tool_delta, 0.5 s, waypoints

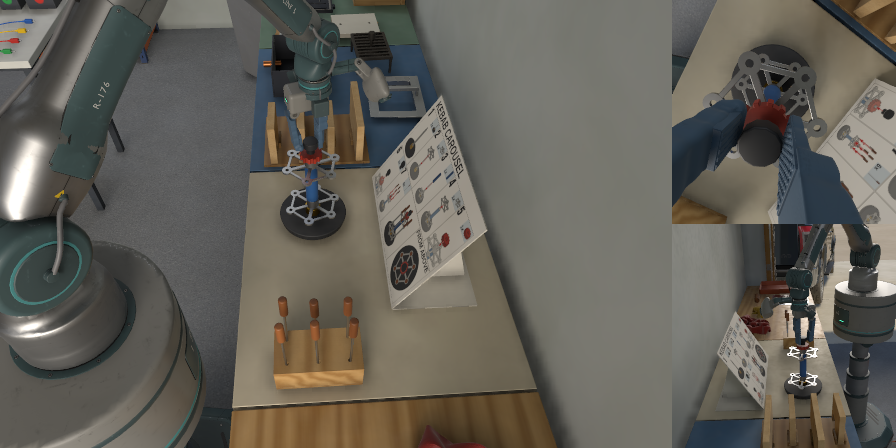R -40 701 855, 0 100 4, 94 -1 34, 32. Base. Camera 944, 0 75 66, 100 -1 0

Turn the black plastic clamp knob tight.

R491497501501499529468
